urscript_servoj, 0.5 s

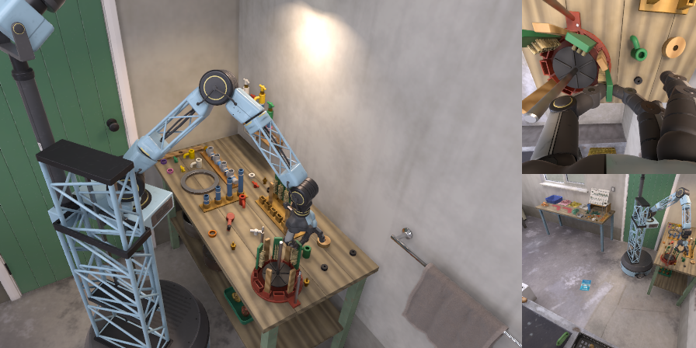R joints 52 41 -32 103 36 44 -68, 246 -648 177, 7 -2 -100, 81 -58 7, 3, tips 0 -14 174, 30 94 176, 0 12 177, -30 95 176. Torso joints 526. Base. Camera -801 -874 1291, 75 29 -59, 39 -92 5
servoj([0.9051, 0.7179, -0.5571, 1.8022, 0.6280, 0.7658, -1.1869])
rq_move(250)
set_thumb([0.000, -0.014, 0.174])
set_index([0.030, 0.094, 0.176])
set_middle([0.000, 0.012, 0.177])
set_ring([-0.030, 0.095, 0.176])
set_torso([0.526])
set_base([0.000, 0.000, 0.0000])

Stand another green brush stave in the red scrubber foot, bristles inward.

servoj([0.9039, 0.7365, -0.5586, 1.8055, 0.6549, 0.7518, -1.2088])
rq_move(255)
set_thumb([0.000, -0.003, 0.169])
set_middle([0.000, -0.007, 0.168])
set_ring([-0.030, 0.095, 0.177])
set_base([0.000, 0.000, -0.0002])
